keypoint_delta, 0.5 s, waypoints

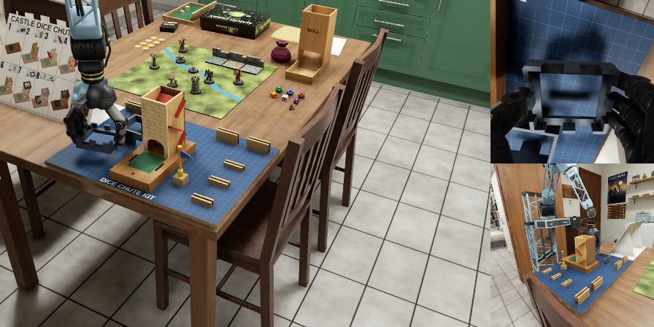R -387 784 1255, -2 100 1, -97 -2 25, 100, tips 0 -65 176, 30 58 178, 0 58 178, -30 59 178. Base. Camera 855, 3 57 82, 100 -5 0

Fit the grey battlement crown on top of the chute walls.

R527391484462499458542501544t500535497i500480499m500481499r500481499 B500500500
